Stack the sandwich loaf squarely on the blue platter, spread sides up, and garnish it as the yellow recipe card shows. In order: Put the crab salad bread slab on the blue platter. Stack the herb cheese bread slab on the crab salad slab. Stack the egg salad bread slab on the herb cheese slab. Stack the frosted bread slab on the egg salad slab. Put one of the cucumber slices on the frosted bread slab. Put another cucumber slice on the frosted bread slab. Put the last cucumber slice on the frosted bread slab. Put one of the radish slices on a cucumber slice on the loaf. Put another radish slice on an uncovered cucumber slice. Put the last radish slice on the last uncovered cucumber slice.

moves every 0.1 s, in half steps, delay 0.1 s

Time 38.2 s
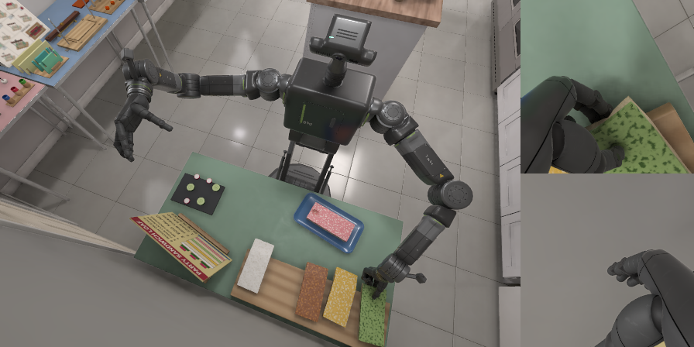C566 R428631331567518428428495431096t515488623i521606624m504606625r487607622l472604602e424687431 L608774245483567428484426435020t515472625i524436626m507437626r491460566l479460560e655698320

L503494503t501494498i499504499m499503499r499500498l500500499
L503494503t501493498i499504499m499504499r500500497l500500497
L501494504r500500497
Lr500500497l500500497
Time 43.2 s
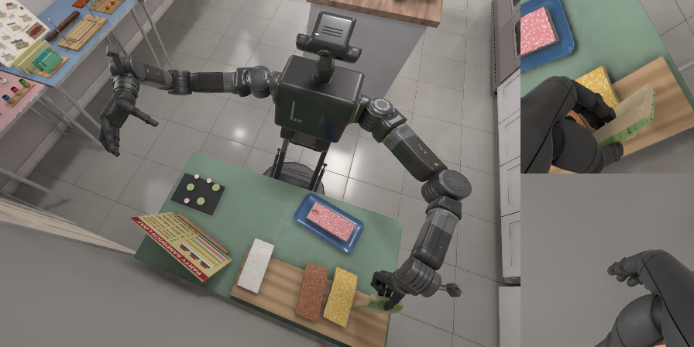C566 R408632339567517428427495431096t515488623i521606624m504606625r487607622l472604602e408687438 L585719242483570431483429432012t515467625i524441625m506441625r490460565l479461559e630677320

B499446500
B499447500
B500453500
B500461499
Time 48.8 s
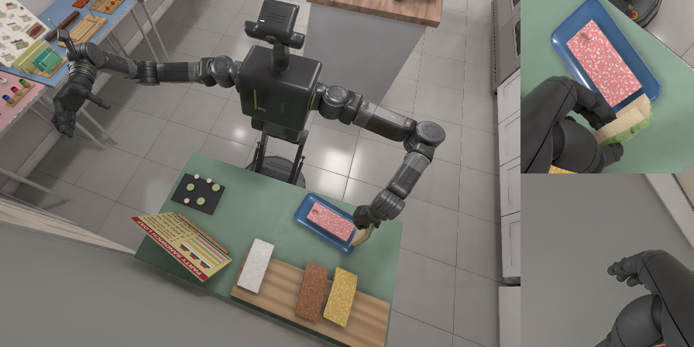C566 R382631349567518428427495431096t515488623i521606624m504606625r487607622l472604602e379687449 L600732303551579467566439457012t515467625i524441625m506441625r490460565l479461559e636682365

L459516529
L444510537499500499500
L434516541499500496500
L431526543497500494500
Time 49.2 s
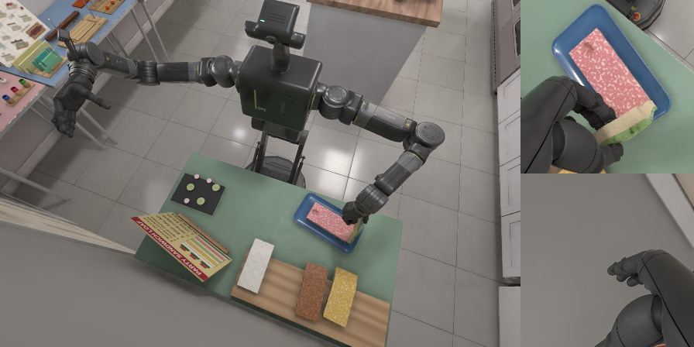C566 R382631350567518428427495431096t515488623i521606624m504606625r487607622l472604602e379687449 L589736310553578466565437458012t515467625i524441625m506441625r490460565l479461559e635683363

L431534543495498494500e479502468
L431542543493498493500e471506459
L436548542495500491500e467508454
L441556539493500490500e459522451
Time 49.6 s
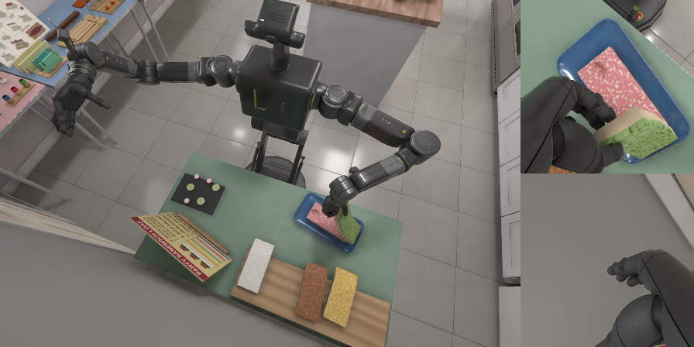C566 R382631350567518428427495431096t515488623i521606624m504606625r487607622l472604602e378687449 L573747320559572462560430461012t515467625i524441625m506441625r490460565l479461559e629685354

L444562534491500487500e450524445
L450568531489498485500
L458566528489498485500
L466564522489500485500
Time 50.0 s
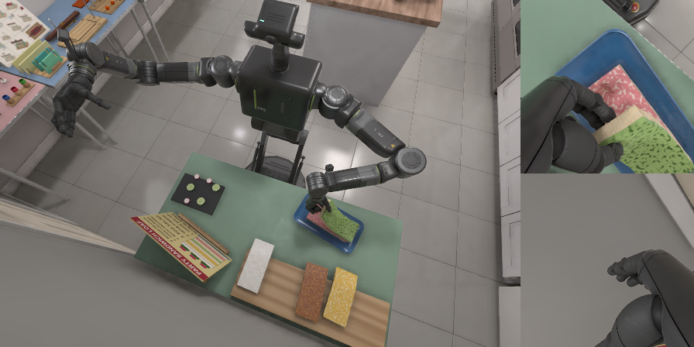C566 R382631349567518428427495431096t515488623i521606624m504606625r487607622l472604602e379687449 L562761326567561458552421467012t515467625i524441625m506441625r490460565l479461559e617691342

L475556517491500487500
L482546513493500490500
L488538511495500491500
L495522507
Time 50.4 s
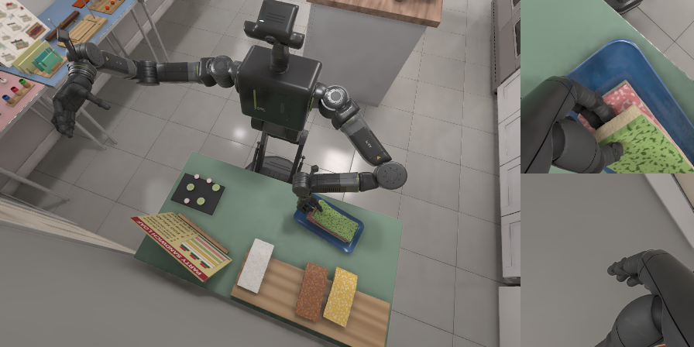C566 R382631349567518428427495431096t515488623i521606624m504606625r487607622l472604602e379687449 L559770328571554455546416471011t515467625i524441625m506441625r490460565l479461559e607699336

L500506503
hold
hold
L494498505
L488498508
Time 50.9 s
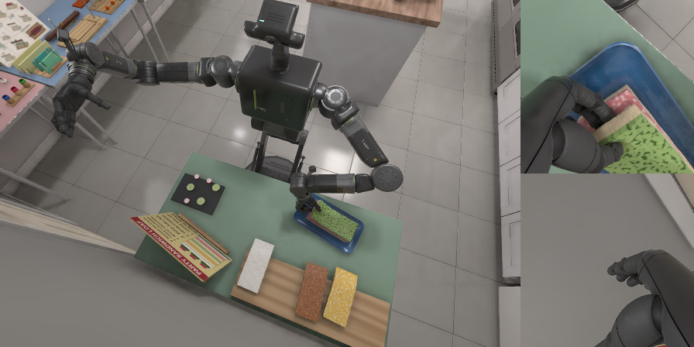C566 R382631350567518428427495431096t515488623i521606624m504606625r487607622l472604602e379687449 L558771329572554455545416472011t515467625i524441625m506441625r490460565l479461559e606700336

L491498508
L498498504499500499500
hold
hold
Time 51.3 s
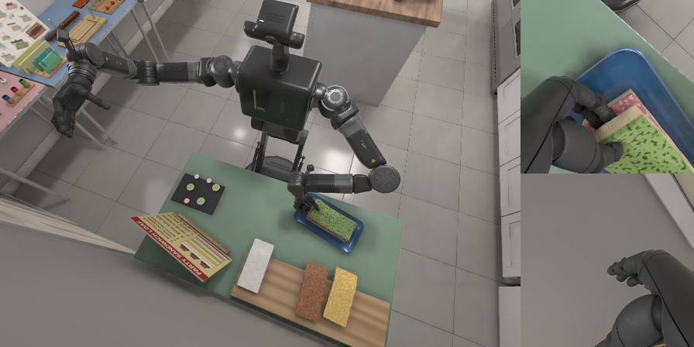C566 R382631349567518428427495431096t515488623i521606624m504606625r487607622l472604602e379687449 L557771330572553455545415472011t515467625i524441625m506441625r490460565l479461559e604701335

Lr500500501
Lt500502500i500498500m500498500
Lt500506500i500493500m501493500
Lt500509500i500490500m500489500l500500501
Li500491500
Li500493500
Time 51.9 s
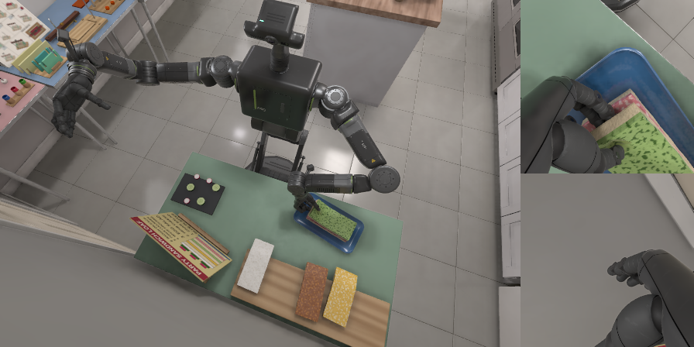C566 R382631349567518428427495431096t515488623i521606624m504606625r487607622l472604602e379687449 L557771330572553455545415472027t515474625i524433625m506432625r490460566l479461560e604701335

Lm500499500
Li499500500
Li500502500
L500498500
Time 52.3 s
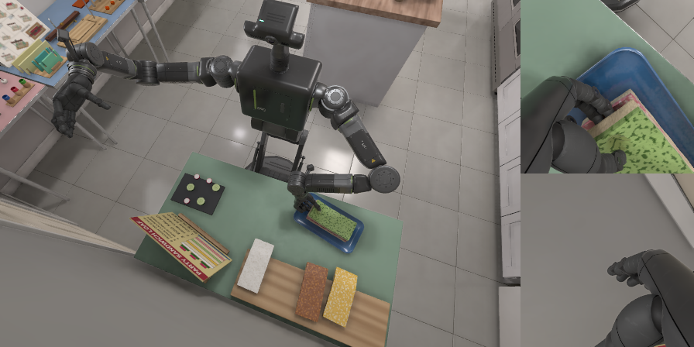C566 R382631349567518428427495431096t515488623i521606624m504606625r487607622l472604602e379687449 L557771330572553455545415472033t515476625i523428625m506429626r490460566l479461560e604701335

L499498501
L497496503
L494496505
L490496509
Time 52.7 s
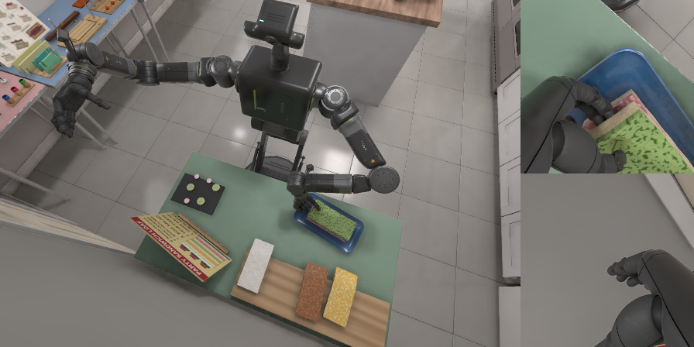C566 R382631349567518428427495431096t515488623i521606624m504606625r487607622l472604602e379687449 L556770330572553455545415472032t515477625i524429625m506429626r490460566l479461560e603701335

L485494513
L479492516
L475490517501500501500
L479484516503500506500e486492491
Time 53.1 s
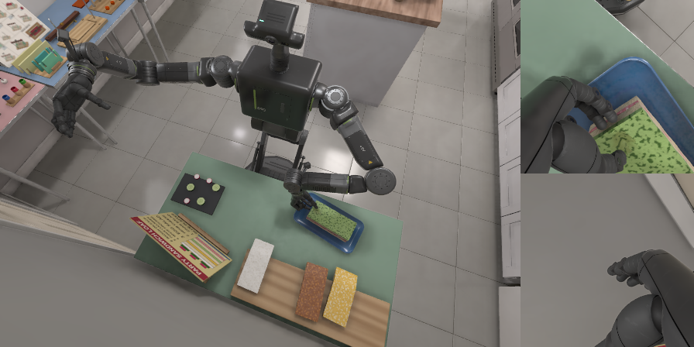C566 R382631350567518428427495431096t515488623i521606624m504606625r487607622l472604602e379687449 L551769333572553455545415472032t515477625i524430625m506430625r490460566l479461560e599702333

L488474511505500509500
L496456504509500513500
L503444500513500518500
L507448499511500515500
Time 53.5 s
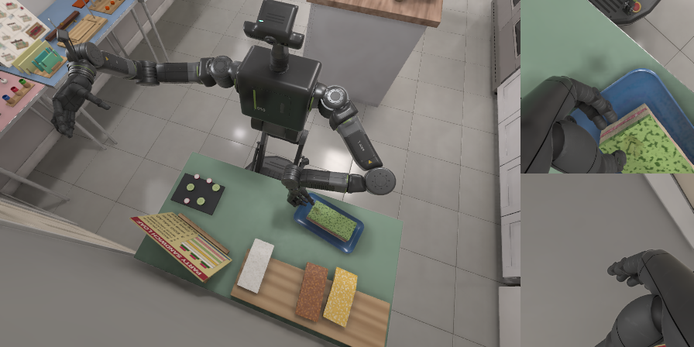C566 R382631349567518428427495431096t515488623i521606624m504606625r487607622l472604602e378687449 L549761335566563458553422466032t515477625i524430625m506430625r490460566l479461560e603697334

L506464497507500510500
L503482497
hold
L503498500
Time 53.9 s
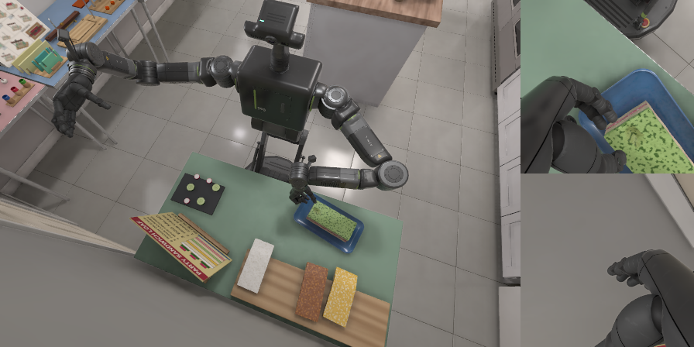C566 R382631350567518428427495431096t515488623i521606624m504606625r487607622l472604602e379687449 L549756335563567460556426464032t515477625i524430625m506430625r490460566l479461560e607694335

hold
L503498497t500502500i500498500m500498500
L511500485500508500500t500508500i500492500m500492500
L520500471500518500500t500513500i500487500m500487500
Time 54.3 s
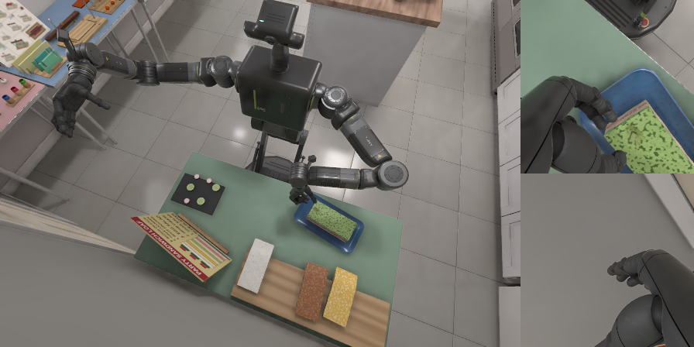C566 R382631350567518428427495431096t515488623i521606624m504606625r487607622l472604602e379687449 L550756333562567459555426463037t515479625i524427626m506427626r490460566l479461560e608694336

L528498456500528500500t500512500i500489500m500489500
L534498445500534503500
L540500440501538501500
L539500438500538500500
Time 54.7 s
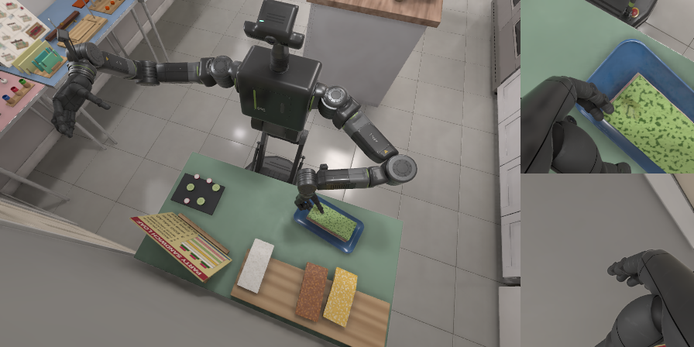C566 R382631350567518428427495431096t515488623i521606624m504606625r487607622l472604602e379687449 L556756322550567446546426450060t515491625i524416626m506416626r490460566l479461560e616691341

L539498438500540500500
L539498438499540501500
L539498438499538501500
L539498435499538499500
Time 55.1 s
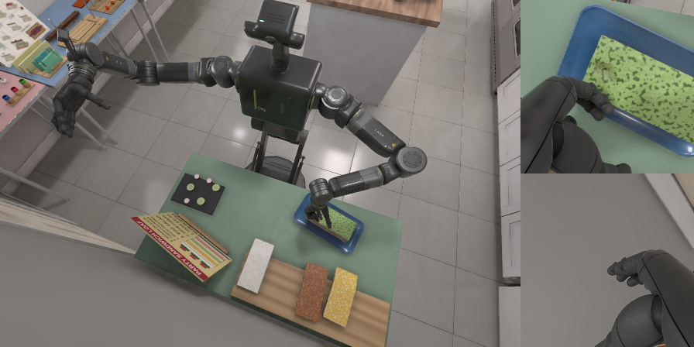C566 R382631350567518428427495431096t515488623i521606624m504606625r487607622l472604602e379687449 L564756308532567433530426440060t515491625i524416626m506416626r490460566l479461560e623689347

L539500435500540500500e522486521
L539500435500540500500e520484519
L539500435500540500500
L537502437500540500500
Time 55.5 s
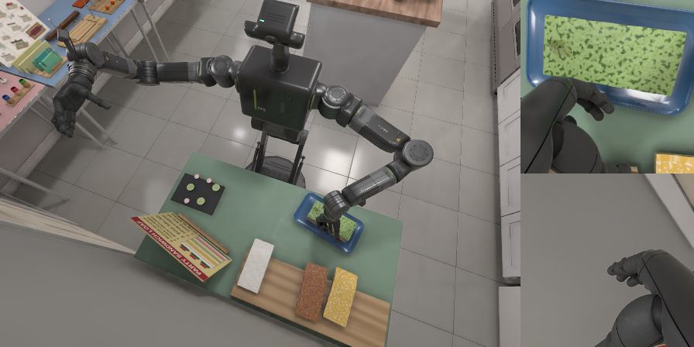C566 R382631350567518428427495431096t515488623i521606624m504606625r487607622l472604602e379687449 L571756293512567427511426434060t515491625i524416626m506416626r490460566l479461560e627687351

L539506435499540501500
L539510435499540501500
L539514435499538499500
L539518435499538499500
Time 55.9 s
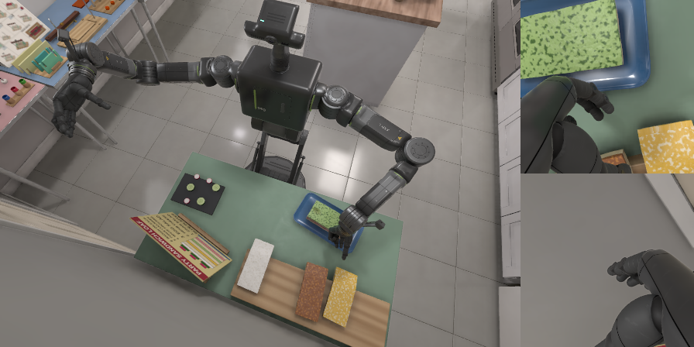C566 R382631350567518428427495431096t515488623i521606624m504606625r487607622l472604602e379687449 L579759279490567426492426434060t515491625i524416626m506416626r490460566l479461560e627687352

L536520435500540500500
L536518438500538500500
L528514450499530499500
L519510467499520499500
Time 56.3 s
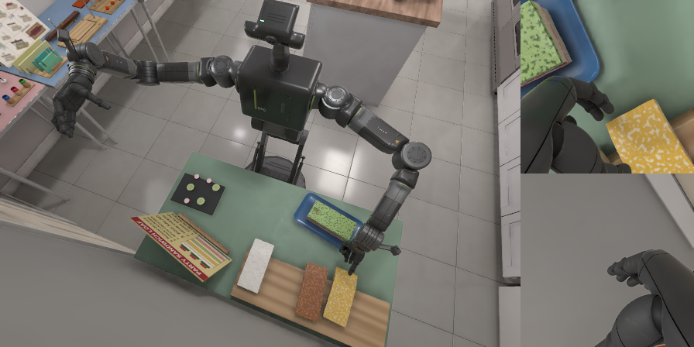C566 R382631349567518428427495431096t515488623i521606624m504606625r487607622l472604602e379687449 L586763266472567431475426438060t515491625i524416626m506416626r490460566l479461560e624689349

L509504486500510500500
hold
hold
hold
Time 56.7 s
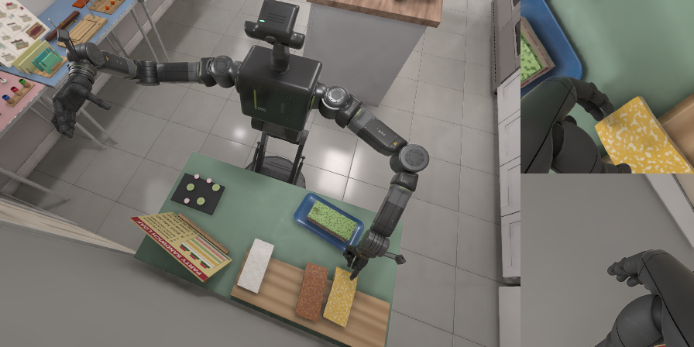C566 R382631349567518428427495431096t515488623i521606624m504606625r487607622l472604602e379687449 L587764264469567433472426439060t515491625i524416626m506416626r490460566l479461560e623690348

hold
L499520496
L498542491
L495550491
L496546493
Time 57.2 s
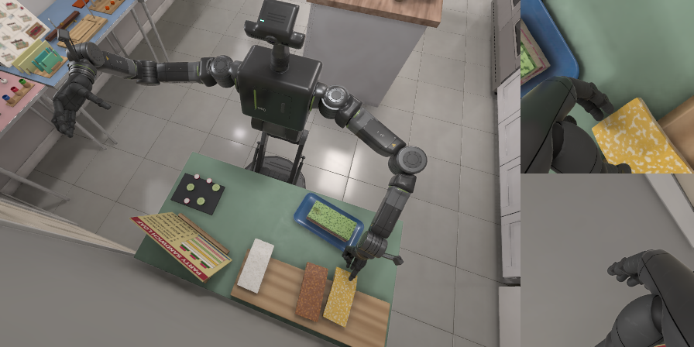C566 R382631349567518428427495431096t515488623i521606624m504606625r487607622l472604602e379687449 L586770263469567433472426439060t515491625i524416626m506416626r490460566l479461560e621692346

L495534491
L494520487
L492504483
L491494484
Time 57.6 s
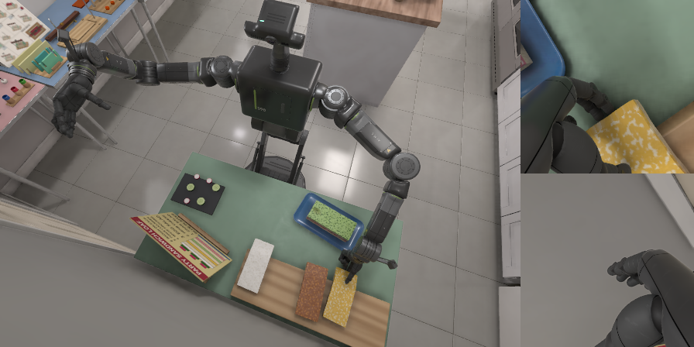C566 R382631349567518428427495431096t515488623i521606624m504606625r487607622l472604602e379687449 L585776260469567433472426439060t515491625i524416626m506416626r490460566l479461560e617695343

L492486485
L494484487
L495484488
L493484490
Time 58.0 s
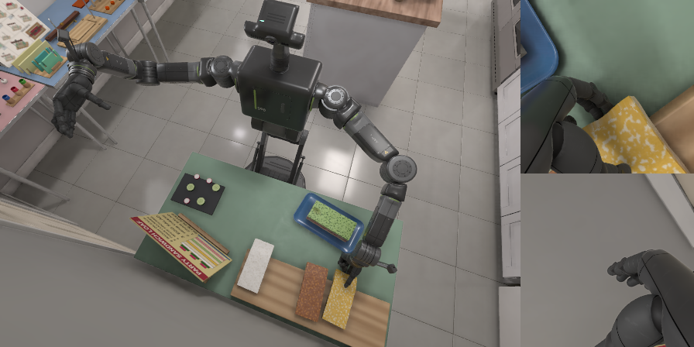C566 R382631349567518428427495431096t515488623i521606624m504606625r487607622l472604602e379687449 L583774257469567433472426439061t515491625i524415626m506415626r490460566l479461560e615695341

L496486490
L498488491
hold
hold
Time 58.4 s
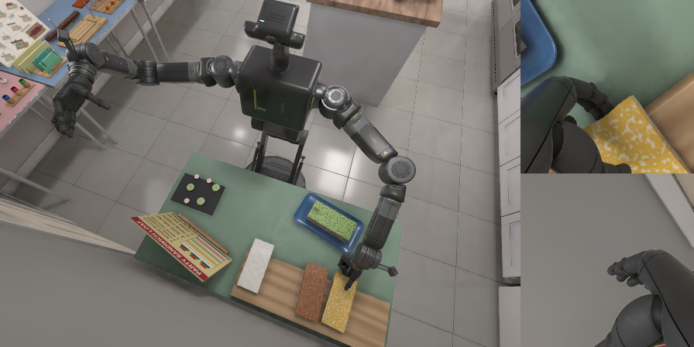C566 R382631349567518428427495431096t515488623i521606624m504606625r487607622l472604602e379687449 L582772255469567433472426439061t515491625i524415626m506415626r490460566l479461560e613695340

hold
L503508506m500501499
L502518509
L501522504
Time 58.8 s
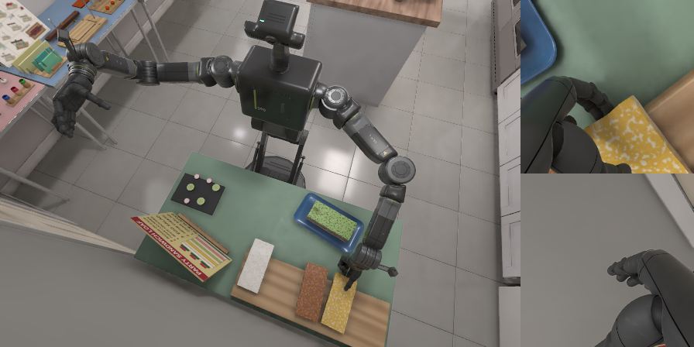C566 R382631349567518428427495431096t515488623i521606624m504606625r487607622l472604602e379687449 L583773255469567433472426439060t515491625i524416626m506416625r490460566l479461560e614695340

L499520499e489502491
L500512497m500499501e492500494
hold
hold
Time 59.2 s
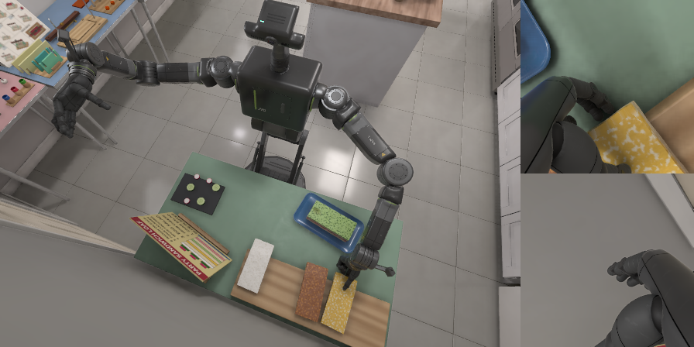C566 R382631349567518428427495431096t515488623i521606624m504606625r487607622l472604602e378687449 L583777255469567433472426439061t515491625i524416626m506416625r490460566l479461560e612696339

hold
L495498491t500498500i500502500m500502500
L490498482i500501500l500500499
L491498481t501495500i500503500m500503500r500499498l500500498
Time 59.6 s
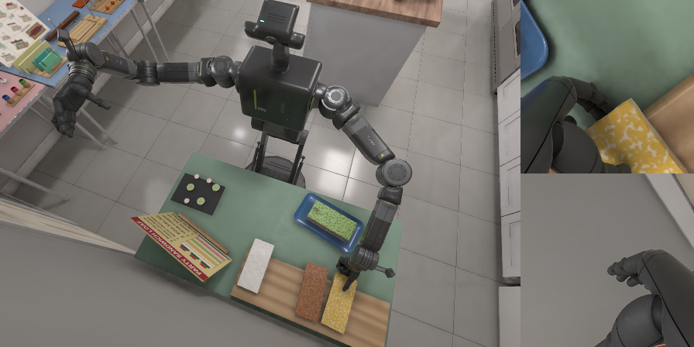C566 R382631349567518428427495431096t515488623i521606624m504606625r487607622l472604602e378687449 L581777253469567433472426439058t515490625i524417626m506417626r490460566l479461560e610697338

L494498484t500497500i500504500m500504500r500500501l501500500
L497492494t500492500i500509500m500509500r500500501l500500501
L501486501t500489500i500512500m500512500l500500501
L503484503t500489500i500512500m500513500
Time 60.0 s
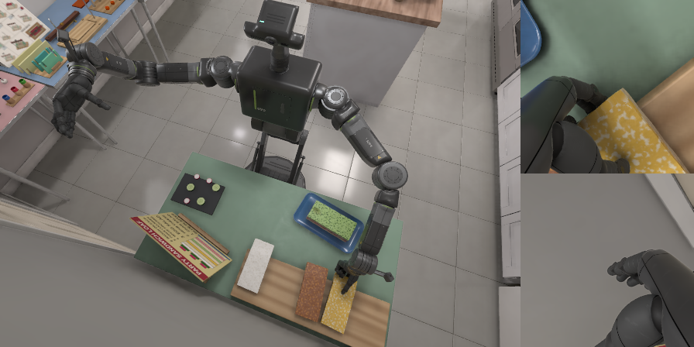C566 R382631349567518428427495431096t515488623i521606624m504606625r487607622l472604602e378687449 L581776251469567433472426439042t515482625i524425626m506426626r490460566l478461560e608697337

L501488504t500489500i500513500m500513500
L501490504t500489500i500506500m500506500
L504490504t500495499i500507499m500506499
L504492504t500495499
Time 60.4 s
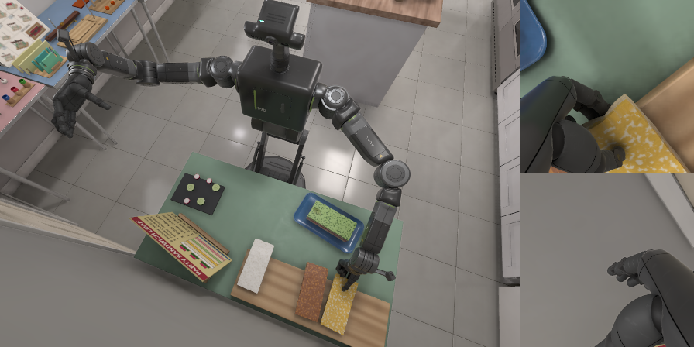C566 R382631349567518428427495431096t515488623i521606624m504606625r487607622l472604602e378687449 L581774252469567433472426439020t515471625i524436626m506436626r490460566l478461560e610696337

L501494504t500496499i499504499m500504499r500500499
L501494504t500494499i499503500m500503499r500500497l501500497
Lm500503499
L503496506t500495498i500503499m500503499r500500497
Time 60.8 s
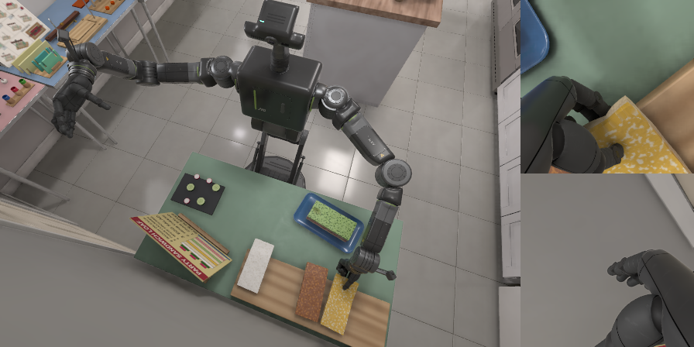C566 R382631349567518428427495431096t515488623i521606624m504606625r487607622l472604602e378687449 L581773252469567433472426439014t515468624i523439626m506440625r490460564l479461557e610695338

Lt500495499i500504499m500503499r500500497l501500497
L503498503
L503498503r500499498l500499498
L501498504
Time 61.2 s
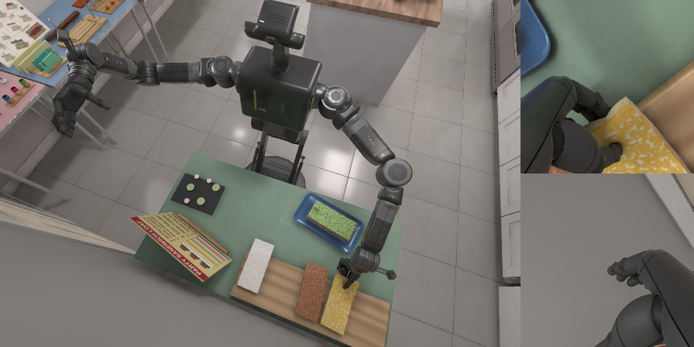C566 R382631349567518428427495431096t515488623i521606624m504606625r487607622l472604602e378687449 L581773253469567433472426439011t515467624i524441625m506441625r490460561l479461555e611695338

L501498504
Lt500498499i500501500m500502500
L503498503t500499500m500501500r500500501l500500501
Lr500500502l500500502
Li500501500
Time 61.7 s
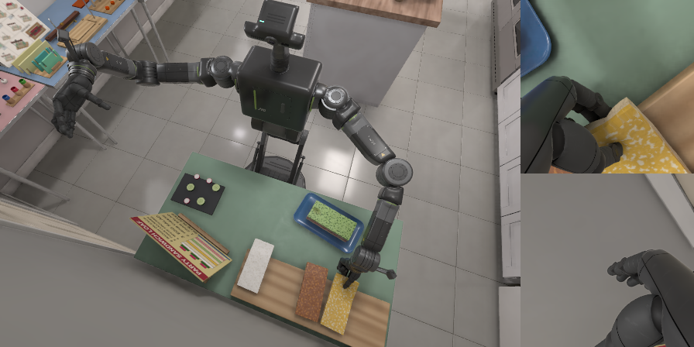C566 R382631349567518428427495431096t515488623i521606624m504606625r487607622l472604602e378687449 L582773253469567433472426439012t515468624i524441625m506441625r490459561l478460555e611695338

Lr500500502l501500502
L501490501r500500502
L500482500
L499468499l500500501
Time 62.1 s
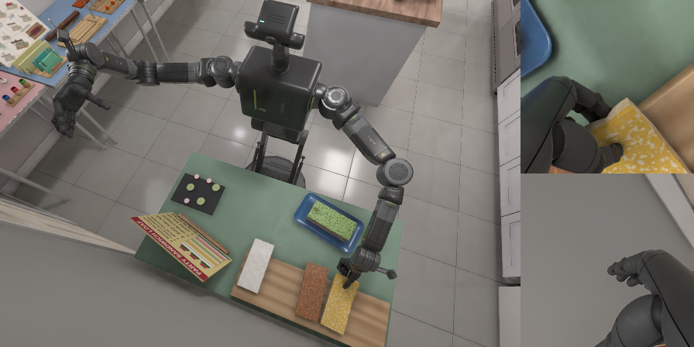C566 R382631349567518428427495431096t515488623i521606624m504606625r487607622l472604602e378687449 L581771253469567433472426439012t515468625i524441626m506441625r490459564l479460557e612694339

L497454497r500500501
L496438493501500499500
L494426487t500499500
L491416484501500499500
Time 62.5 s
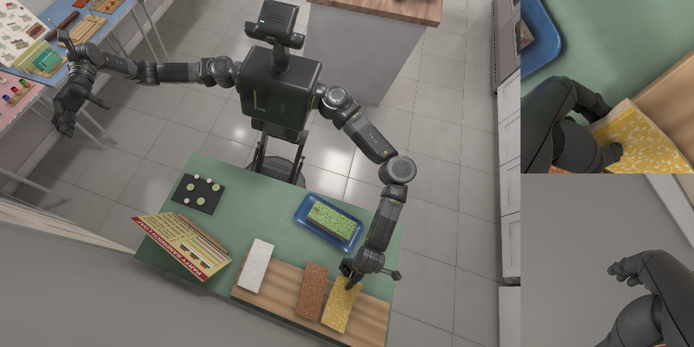C566 R382631349567518428427495431096t515488623i521606624m504606625r487607622l472604602e378687449 L580757250469568433472427438012t515468625i524441626m506441625r490459564l479460558e612690338

L491410481l500501501
L491412481503500500500
L492422483504500499500
L491436484
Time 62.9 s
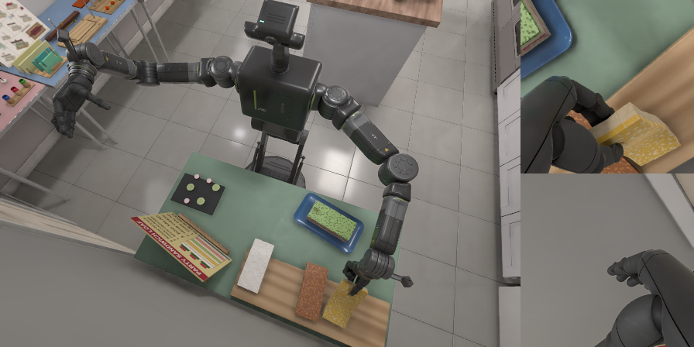C566 R382631349567518428427495431096t515488623i521606624m504606625r487607622l472604602e378687449 L579742247469570435471428437012t515468625i524441626m506441625r490459564l479461559e608684335

L492448485
L495460488
L496466490500500500500m500502500
L497468494501500499500
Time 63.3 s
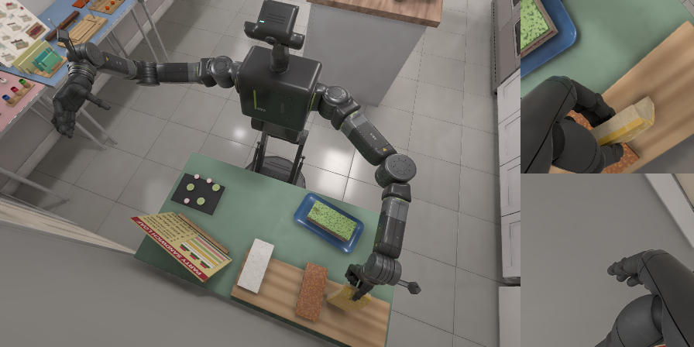C566 R382631349567518428427495431096t515488623i521606624m504606625r487607622l472604602e378687449 L577732243470570436471429436012t515468625i524441626m506441626r490459564l478461559e604681333

L499466499500498500500
L501464504500494500500t500498499
L505462512500490500500
L506462522501486499500
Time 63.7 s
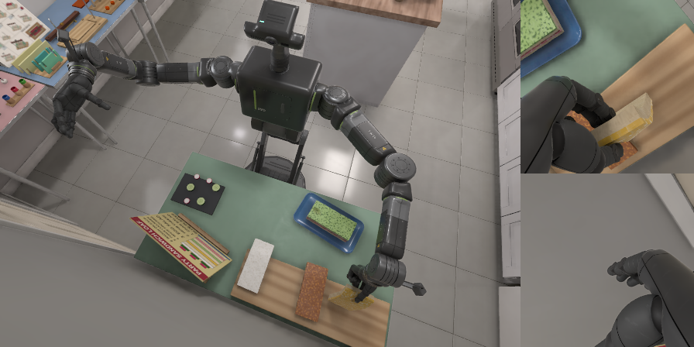C566 R382631349567518428427495431096t515488623i521606624m504606625r487607622l472604602e379687449 L577725245473571434474429434012t515468624i524441626m506441626r490459564l478461559e603678333

L511464530503482500500e523478517
L514470539501476501500
L516476548501470501500
L517484552504466502500
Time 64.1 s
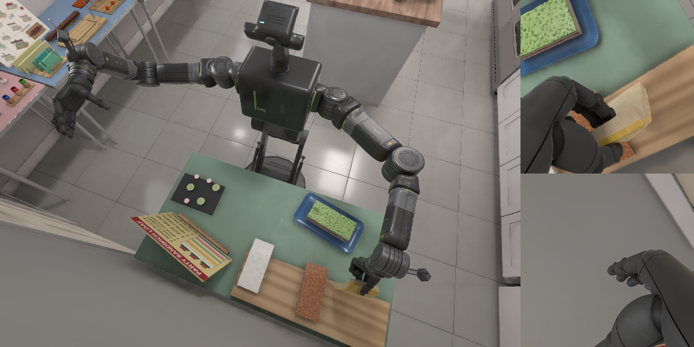C566 R382631349567518428427495431096t515488623i521606624m504606625r487607622l472604602e378687448 L581719253486572432488430429012t515468624i524441626m506441626r490459564l478461559e610675337

L520492555504462502500
L518496556504462502500
L520498558504462502500
L520498555504462502500
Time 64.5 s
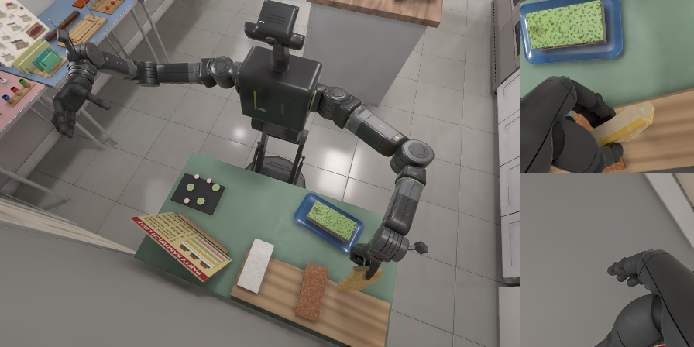C566 R382631349567518428427495431096t515488623i521606624m504606625r487607622l472604602e378687448 L585719263503573432507432427012t515468624i524441626m506441626r490459564l478461559e618675343

L520496555504462502500r500500501
L518496556504462502500
L520498558503462500500
L520498555503462500500
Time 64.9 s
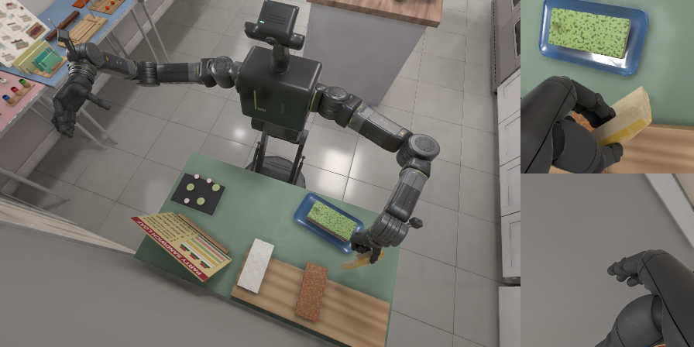C566 R382631349567518428427495431096t515488623i521606624m504606625r487607622l472604602e378687448 L590719276521575437528434430012t515468624i524441626m506441626r490460565l479461559e625676349

L518498553504462502500
L518498553504462502500
L521498553504462502500
L520496552504462502500
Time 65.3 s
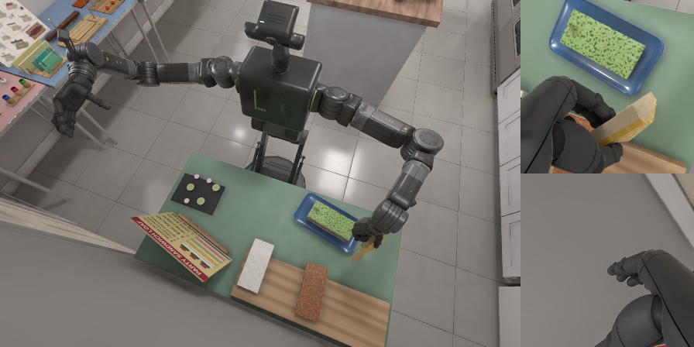C566 R382631349567518428427495431096t515488623i521606624m504606625r487607622l472604602e378687448 L594719287537577448547436439012t515468624i524441626m506441626r490459565l479461559e630678355

L519496551504464502500
L517498546504468502500
L516498542503472500500
L513498532503476500500
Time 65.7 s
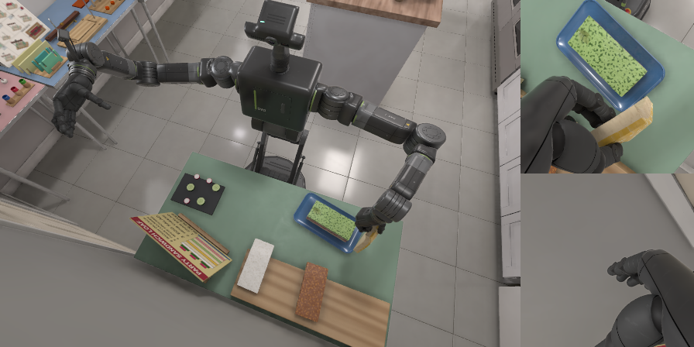C566 R382631349567518428427495431096t515488623i521606624m504606625r487607622l472604602e378687448 L599719299549578461562438452011t515467624i524441626m506441626r490459565l479461559e634679361

L509498525503482500500
L506498516503488500500
L504498510500492500500
L501498504500496500500
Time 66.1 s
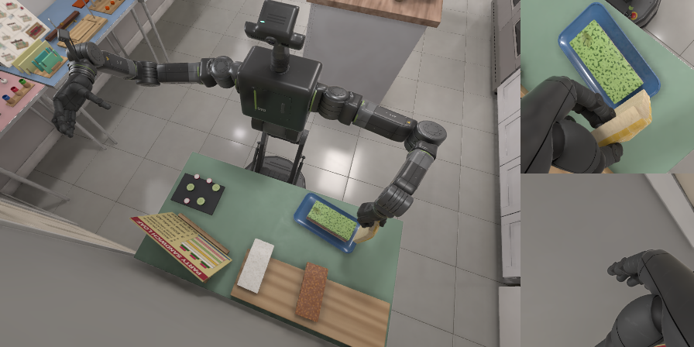C566 R382631349567518428427495431096t515488623i521606624m504606625r487607622l472604602e378687448 L600719302551579466566438457011t515467624i524441626m506441626r490459565l479461559e635680363

hold
hold
hold
hold
